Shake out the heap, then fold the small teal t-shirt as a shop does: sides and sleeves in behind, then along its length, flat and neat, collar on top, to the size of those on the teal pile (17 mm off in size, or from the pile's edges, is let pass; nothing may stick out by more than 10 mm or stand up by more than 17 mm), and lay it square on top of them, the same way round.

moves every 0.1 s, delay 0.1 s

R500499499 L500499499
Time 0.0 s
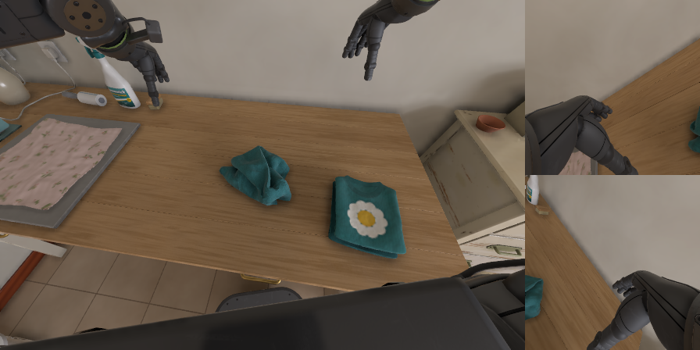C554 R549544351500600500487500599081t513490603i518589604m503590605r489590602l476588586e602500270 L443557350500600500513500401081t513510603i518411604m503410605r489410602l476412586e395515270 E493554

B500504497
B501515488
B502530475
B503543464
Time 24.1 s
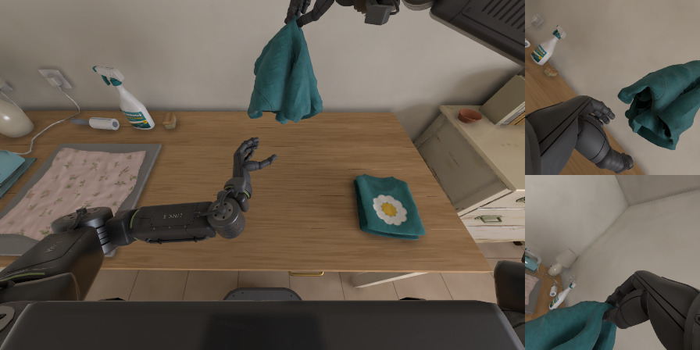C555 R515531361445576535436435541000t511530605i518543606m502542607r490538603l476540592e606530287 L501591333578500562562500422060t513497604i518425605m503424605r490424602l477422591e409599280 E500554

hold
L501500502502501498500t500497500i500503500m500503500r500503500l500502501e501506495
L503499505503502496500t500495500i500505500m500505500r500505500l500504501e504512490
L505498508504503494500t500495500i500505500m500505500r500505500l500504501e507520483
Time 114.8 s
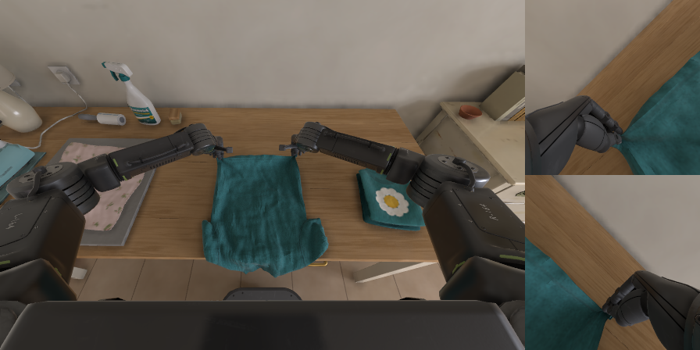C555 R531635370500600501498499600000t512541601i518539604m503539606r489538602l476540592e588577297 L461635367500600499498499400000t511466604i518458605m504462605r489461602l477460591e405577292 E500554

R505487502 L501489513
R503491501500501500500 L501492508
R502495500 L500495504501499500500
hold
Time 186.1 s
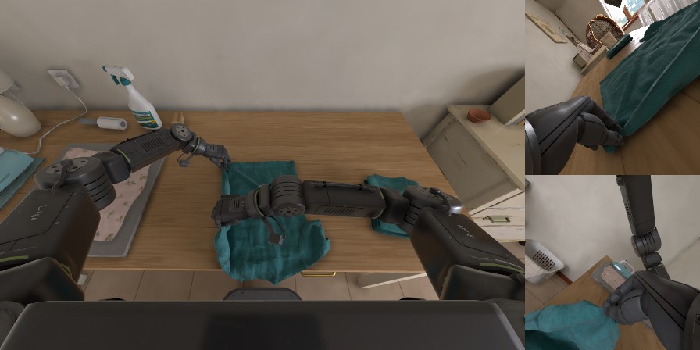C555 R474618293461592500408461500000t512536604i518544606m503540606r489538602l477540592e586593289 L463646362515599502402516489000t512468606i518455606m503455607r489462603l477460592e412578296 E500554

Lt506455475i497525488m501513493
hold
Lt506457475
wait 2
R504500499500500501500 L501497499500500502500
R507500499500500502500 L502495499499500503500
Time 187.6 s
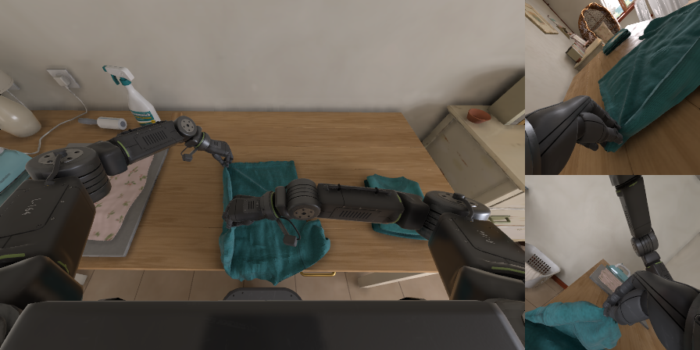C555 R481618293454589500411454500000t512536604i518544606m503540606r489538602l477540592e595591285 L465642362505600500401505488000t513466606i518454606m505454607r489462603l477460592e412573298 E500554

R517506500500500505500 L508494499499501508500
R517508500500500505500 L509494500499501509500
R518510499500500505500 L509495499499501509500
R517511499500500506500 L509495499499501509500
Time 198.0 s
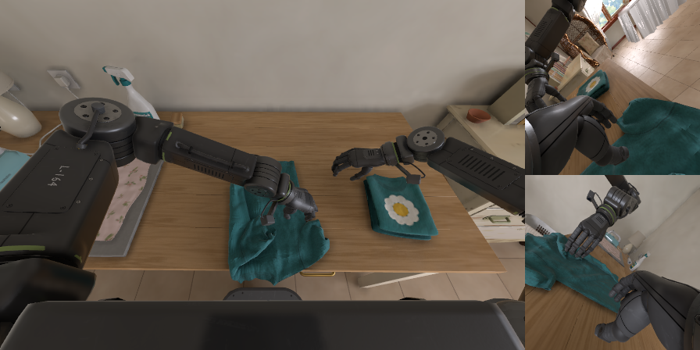C555 R563618332474596505405474518045t513510605i517568605m503568605r490568602l477570592e623568262 L525626302500600500400500499039t513487604i518435605m503434605r489434602l477433592e434557310 E500554

R499502517500497501500 L532514495
R499502516 L530515496
R499502514501498501500 L527514497501500499500
R499502512501498501500 L524513498
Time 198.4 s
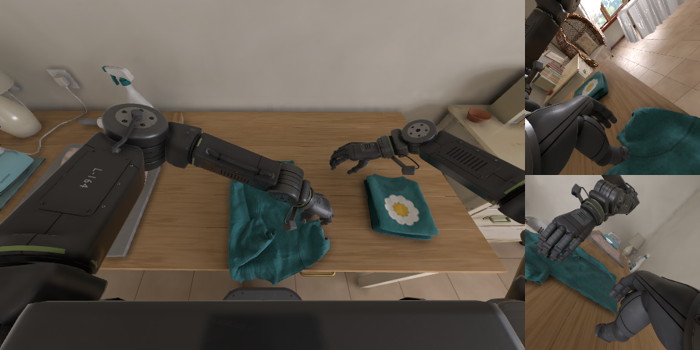C555 R563619339472596503405472514045t513510605i517568605m503568605r490568602l477570592e619571268 L538631300499600499400499500039t513487604i518435605m503434605r489434602l477433592e446561310 E500554

R499502510501498501500 L520511498
R499501507 L513507498
hold
L501501499
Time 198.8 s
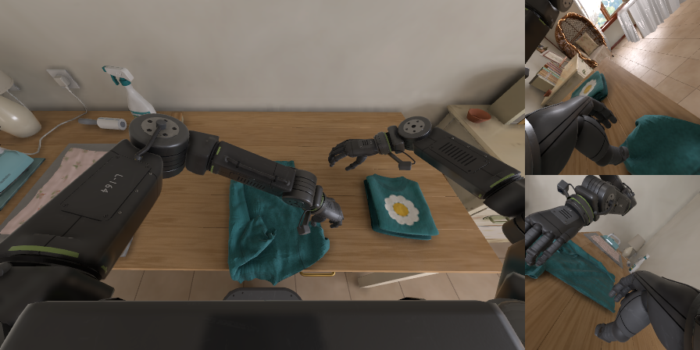C555 R563620343471596503405470512045t513510605i517568605m503568605r490568602l477570592e616573271 L545634299500600500400500500039t513487604i518435605m503434605r489434602l477433592e453565310 E500554

hold
hold
hold
L500504498
L500509498
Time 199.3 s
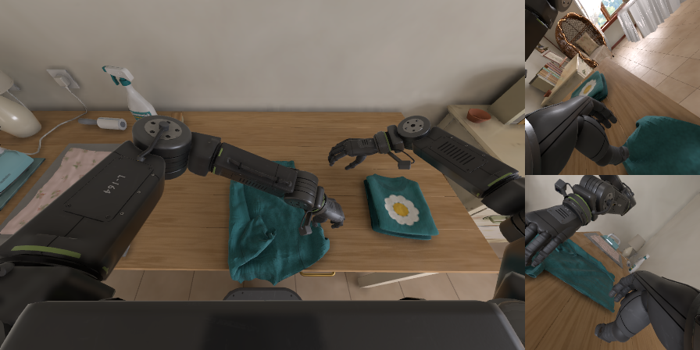C555 R563620344471595504405470512045t513510605i517568605m503568605r490568602l477570592e616573272 L546635299500600500400500500039t513487604i518435605m503434605r489434602l477433592e454565309 E500554

L500515497
L501518496
L501521495
L501521496
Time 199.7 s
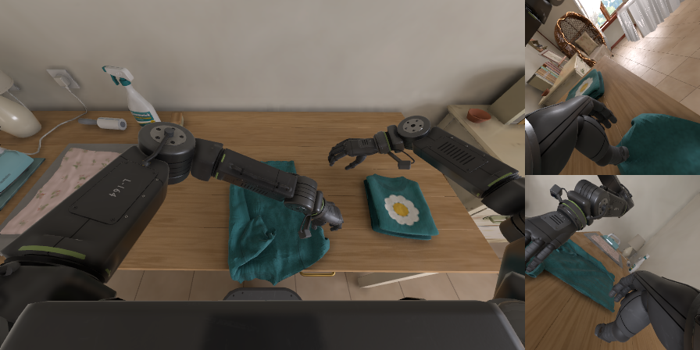C555 R563620344471595504405470512045t513510605i517568605m503568605r490568602l477570592e616573271 L547639299500600500400500500039t513487604i518435605m503434605r489434602l477433592e454568309 E500554

L501519497
L501516497
L500510497
hold
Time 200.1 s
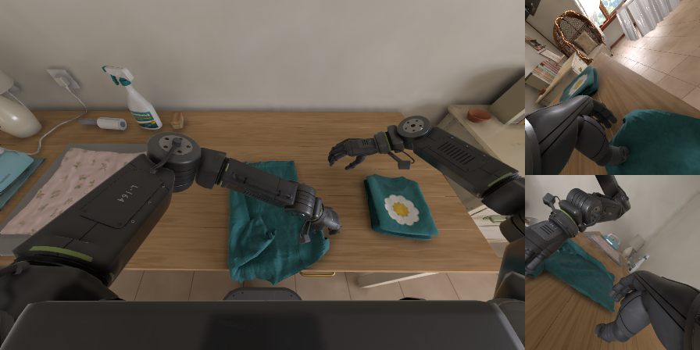C555 R563620344471596504405470512045t513510605i517568605m503568605r490568602l477570592e616573271 L547647298500600500400500500039t513487604i518435605m503434605r489434602l477433592e456573307 E500554

L499501499
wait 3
Lt500501500
L499501499
hold
L499502499
hold
hold
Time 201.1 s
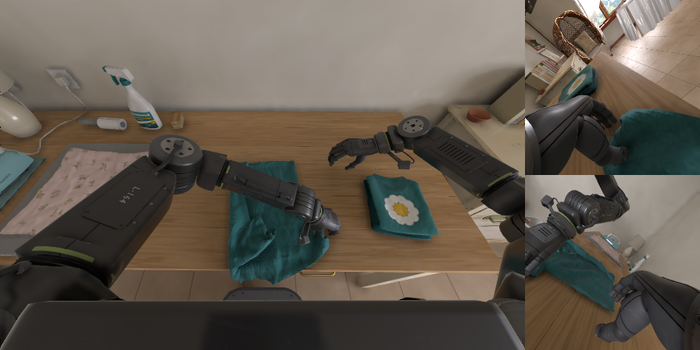C554 R563620344471595504405470512045t513510605i517568605m503568605r490568602l477570592e616573272 L548648298500600500400500500040t513487604i518435605m503434605r489434602l477433592e456574307 E500554

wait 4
Lt500495500i500505500m500505500r500505500l500505500
hold
Li500505500m500505500r500506500l500505500
Lt500495500i500505500m500505500r500506500l500505500
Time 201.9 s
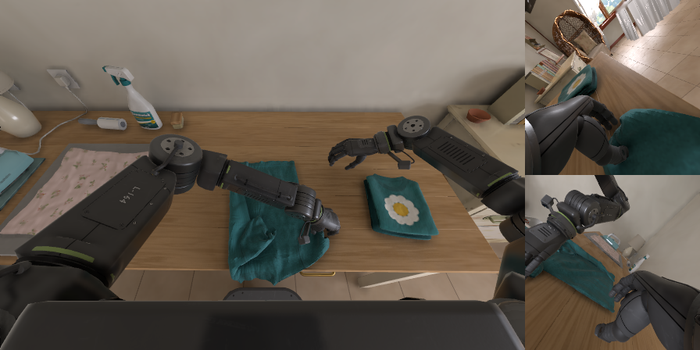C554 R563620344471595504405470512045t513510605i517568605m503568605r490568602l477570592e616573272 L547648298500600500400500500035t513486604i518438605m503438605r489438602l477437592e456574307 E500554

Li500505500m500505500r500506500l500505500
Lt500495500i500505500m500505500r500506500l500505500
Lt500495500i500505500m500505500r500506500l500505500
Lt500494500i500505500m500505500r500506500l500505500
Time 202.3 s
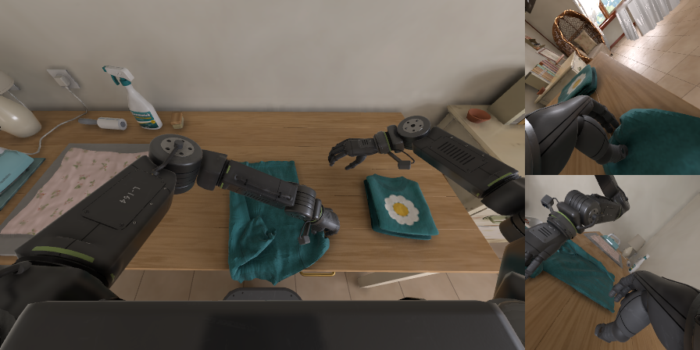C554 R563620344471595504405470512045t513510605i517568605m503568605r490568602l477570592e616573272 L547648298500600500400500500026t512484605i518445605m503445605r489446603l476443592e456574307 E500554

Lt500494500i500506500m500505500r500506500l501505500
Lt500493500i500506500m500505500r500506500l501505500
L499501499t500493500i500506500m500505500r500506500l500505500
Lt500492500i500506500m500505500r500506499l500505500
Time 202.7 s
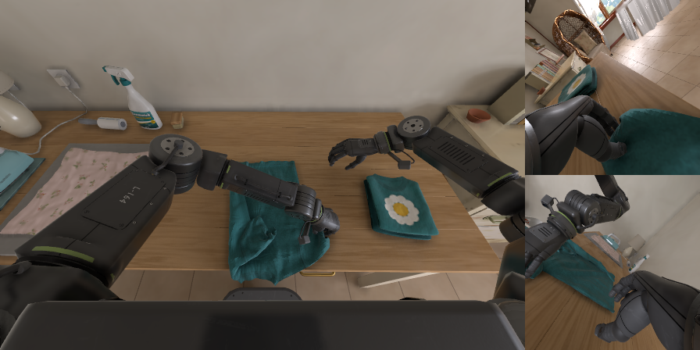C554 R563620344471596504405470512045t513510605i517568605m503568605r490568602l477570592e616573272 L548647298500600500400500500017t512481605i518451606m503450605r489453603l477449592e456574307 E500554

Lt501492499i500506499m500505500r501507499l500505500
Lt501491499i500507498m500505500l500505500
Lt501491499m500506499l500505500
Lm500506500l500505500
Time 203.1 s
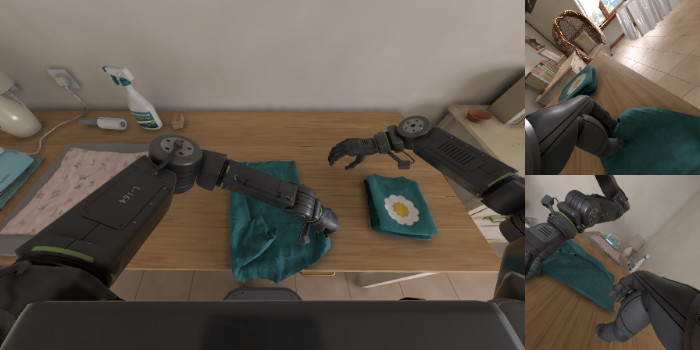C555 R563620344471595504405470512045t513510605i517568605m503568605r490568602l477570592e616573272 L547647298500600500400500500003t512474605i518459605m503457606r490461602l476456592e456574307 E500554

Lt501491498m500502499
Lt503477491i498510496m501505497
Lt505465482i497517492m501509494
L500501499t506463479i498520489m501510494
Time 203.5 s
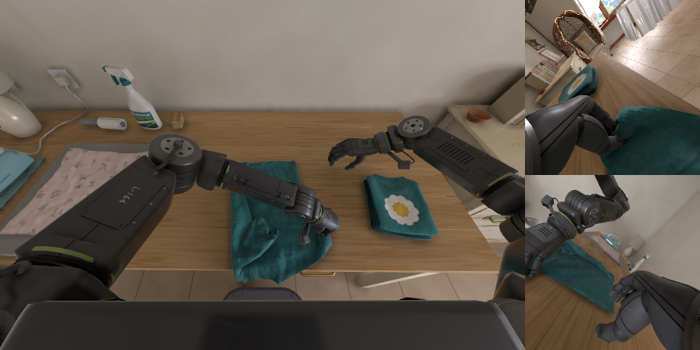C555 R563620344471595504405470512045t513510605i517568605m503568605r490568602l477570592e616573272 L547647298500600500400500500000t512471605i517459605m503459605r490462602l476460592e456574307 E500554

hold
Lm500511494
L499501498
hold
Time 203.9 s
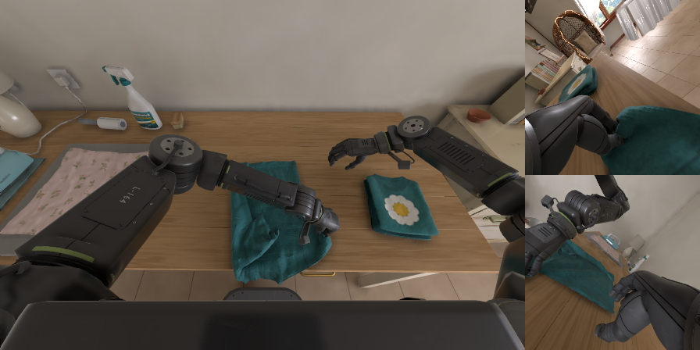C555 R563620344471595504405470512045t513510605i517568605m503568605r490568602l477570592e616573272 L548648298500600500400500500000t512469604i518459605m503460605r490462602l476460592e456574307 E500554

Lt505464480i497521489
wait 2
Lt506464479m502511494
hold
Lm502511494
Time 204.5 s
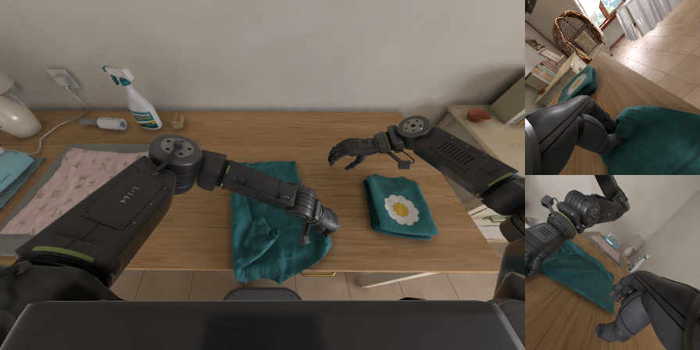C555 R563620344471595504405470512045t513510605i517568605m503568605r490568602l477570592e616573272 L547648298500600500400500500000t512469604i518459605m503461605r490462602l476460592e456574307 E500554

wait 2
L499496499
L498491499500500499500
L497484499500500498500
L495479499500500497500
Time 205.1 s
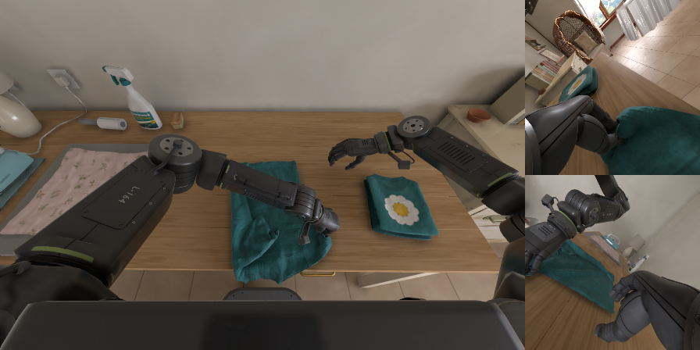C555 R563620344471595504405470512045t513510605i517568605m503568605r490568602l477570592e616573272 L547647298500600500400500500000t512469604i518459605m503461605r490462602l476460592e456574307 E500554

L494476499500500496500
L492474499500500495500
L488473499500500493500
L485472499500500492500
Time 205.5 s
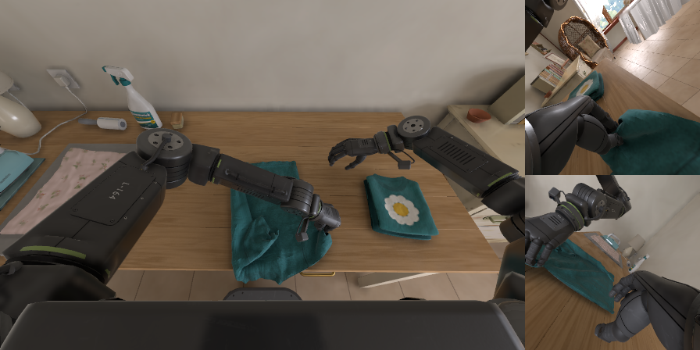C555 R563620344471595504405470512045t513510605i517568605m503568605r490568602l477570592e616573272 L546639298504600500400504500000t512469604i518459605m503461605r490462602l476460592e451571308 E500554

L480472499500500491500
L477473499499500490500
L474475499499500490500
L473479499500500490500
